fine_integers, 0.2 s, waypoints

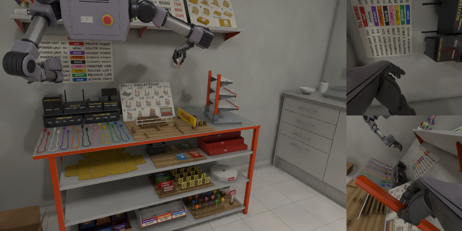R 418 -455 444, 1 10 -99, 15 98 10, 13, tips 15 32 124, 22 60 126, 5 61 125, -12 43 56, -28 40 51. L 235 436 354, 5 86 -51, -98 -6 -21, 96, tips 15 12 123, 26 -105 124, 5 -106 125, -16 -106 122, -40 -102 103. Base. Camera -1196 -200 555, 95 -13 -29, -13 -99 2
41840,-45548,44418,2352,31247,1629,1306,1526,3247,12386,2162,6046,12587,500,6060,12546,-1176,4271,5590,-2779,4040,5116,23500,43551,35387,-16940,14050,7344,9600,1505,1199,12309,2592,-10544,12443,500,-10621,12530,-1612,-10633,12168,-3973,-10203,10318,0,0,0

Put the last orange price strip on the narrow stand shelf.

41828,-45468,44389,2373,31201,1583,0,1610,4040,12212,2122,5555,12386,500,5788,12396,-1155,4184,5585,-2737,3959,5111,23502,43548,35389,-16967,14110,7286,9600,1503,1196,12309,2592,-10541,12444,500,-10617,12530,-1612,-10633,12168,-3972,-10202,10319,538,-1957,0
